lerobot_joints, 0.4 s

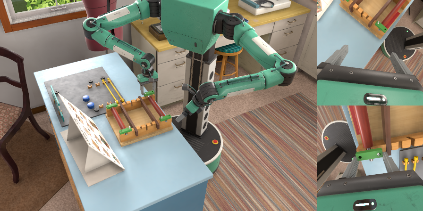R joints 81 32 -111 126 68 -74 41, 386 -93 111, 0 0 -100, 84 -54 0, 63. L joints 75 61 -82 104 108 -67 -56, 562 245 237, -2 -53 -85, -100 4 1, 110. Torso joints 781. Base. Camera 1602 760 1267, -64 -41 -65, -54 84 0
{"right_j1.pos": 81.4, "right_j2.pos": 32.0, "right_j3.pos": -111.5, "right_j4.pos": 125.7, "right_j5.pos": 68.0, "right_j6.pos": -73.7, "right_j7.pos": 40.9, "right_grip.pos": 57, "left_j1.pos": 75.4, "left_j2.pos": 60.7, "left_j3.pos": -82.2, "left_j4.pos": 103.5, "left_j5.pos": 107.8, "left_j6.pos": -67.2, "left_j7.pos": -55.6, "left_grip.pos": 100, "t1.pos": 780.5, "forward.pos": 0.0, "left.pos": 0.0, "turn_left.pos": 0.0}

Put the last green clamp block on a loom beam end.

{"right_j1.pos": 79.9, "right_j2.pos": 31.6, "right_j3.pos": -112.2, "right_j4.pos": 124.1, "right_j5.pos": 66.6, "right_j6.pos": -72.7, "right_j7.pos": 40.4, "right_grip.pos": 48, "left_j1.pos": 75.4, "left_j2.pos": 60.4, "left_j3.pos": -82.3, "left_j4.pos": 103.0, "left_j5.pos": 107.9, "left_j6.pos": -67.3, "left_j7.pos": -55.8, "left_grip.pos": 100, "t1.pos": 780.0, "forward.pos": 0.0, "left.pos": 0.0, "turn_left.pos": 0.0}
